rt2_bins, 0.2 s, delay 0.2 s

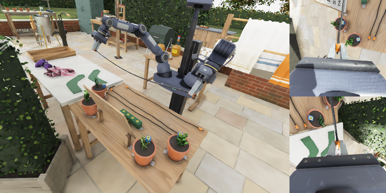R 664 -435 438, 52 -14 -85, 85 1 52, 14. L 659 379 439, 52 -14 -84, -85 0 -52, 14. Base. Camera 1210 541 759, -64 -51 -57, -66 74 8

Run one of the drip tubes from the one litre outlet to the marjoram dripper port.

0 127 128 129 128 128 128 255 127 128 129 128 128 128 254 128 128 128
